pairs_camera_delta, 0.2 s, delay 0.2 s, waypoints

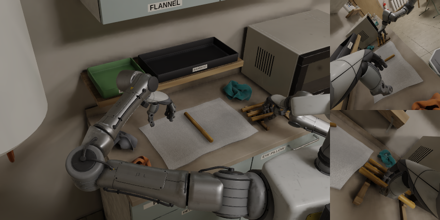R 480 23 1567, -9 64 76, -38 -73 57, 15, tips 16 37 134, 25 68 135, 6 68 135, -12 68 131. L -13 40 1290, 1 80 60, -85 33 -42, 60, tips 12 -13 134, 25 -89 135, 6 -89 135, -11 -89 131. Base. Camera 996, -1 -80 -61

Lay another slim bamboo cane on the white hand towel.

R: position x=+0 y=-3 z=-3 grip=-14 thumb thumb_x=+1 thumb_y=+19 thumb_z=-6 index index_x=-1 index_y=-10 index_z=-3 middle middle_x=+0 middle_y=-5 middle_z=-2 ring ring_x=+0 ring_y=-3 ring_z=-1 | L: position x=+0 y=+0 z=+0 grip=-1 thumb thumb_x=+0 thumb_y=+0 thumb_z=+0 index index_x=+0 index_y=+0 index_z=+0 middle middle_x=+0 middle_y=+0 middle_z=+0 ring ring_x=+0 ring_y=+0 ring_z=+0
